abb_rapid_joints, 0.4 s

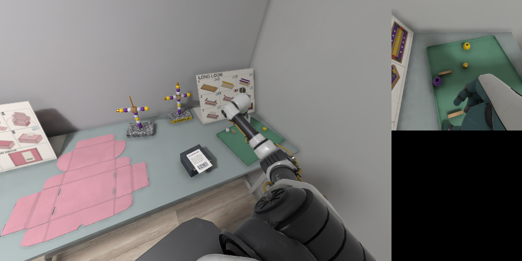R joints 19 52 84 24 -94 132, 449 -640 94, 52 -2 -85, -58 -74 -34, 20, tips 15 22 125, 15 71 126, 6 44 74, -10 40 66, -21 39 59. Torso joints 305. Base. Head -35 41. Camera 91 -55 628, 57 -43 -70, -58 -81 4
MoveAbsJ [19.2,51.8,83.7,23.6,-93.9,131.6], vmax, fine, tool0;
g_MoveTo 19.9;
Set_thumb [14.6,22.4,124.7];
Set_index [15.3,71.0,125.8];
Set_middle [6.2,43.6,74.2];
Set_ring [-10.1,40.3,65.8];
Set_little [-21.3,39.2,59.4];
Set_torso [305.3];
Set_base [0.0,0.0,0.0];
Set_head [-35.5,41.3];

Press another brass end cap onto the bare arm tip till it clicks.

MoveAbsJ [17.6,52.0,71.2,11.6,-87.6,128.1], vmax, fine, tool0;
g_MoveTo 20.3;
Set_thumb [14.8,22.2,124.8];
Set_index [15.1,70.3,125.8];
Set_middle [6.2,43.6,73.8];
Set_ring [-10.2,40.2,65.9];
Set_little [-20.8,39.2,59.1];
Set_base [0.1,0.2,0.0];
Set_head [-35.6,41.4];
